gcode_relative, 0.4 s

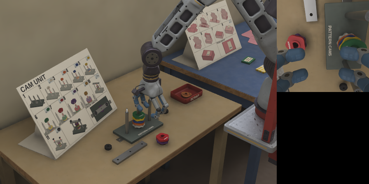R 625 377 890, 0 0 -100, 100 -1 0, 48, tips 18 -32 131, 18 32 131, -18 32 131, -18 -32 131. Base. Camera -290 1374 1746, 61 -62 -49, -71 -70 1

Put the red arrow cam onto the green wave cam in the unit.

G91 G1 X-59.2 Y-0.2 Z-42.7 A0.3 B0.2 C0.5 S48.1
